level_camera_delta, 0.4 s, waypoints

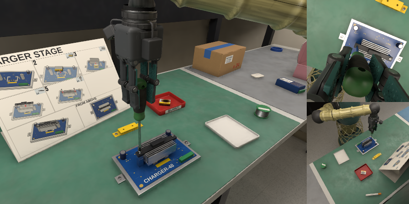R -27 204 378, -2 100 0, 76 2 65, 31. Base. Camera 440, 1 51 86, 100 -3 0

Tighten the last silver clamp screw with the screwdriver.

R504505499498600499491 B500500500
